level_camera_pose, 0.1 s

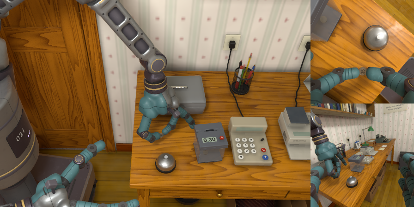R -123 880 505, 87 7 49, 48 9 -87, 202, tips 0 -119 232, 37 116 235, 0 116 235, -37 116 235. L 32 1065 803, 10 98 -19, -80 -3 -60, 14, tips 0 24 208, 37 -134 227, 0 -19 210, -37 -146 221. Camera 1134, 0 74 68, 100 -1 0
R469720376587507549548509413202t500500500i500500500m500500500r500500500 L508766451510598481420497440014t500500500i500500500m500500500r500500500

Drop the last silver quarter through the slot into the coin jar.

L514758454516592465417494445000t500498499i500503502m500504498r500506504
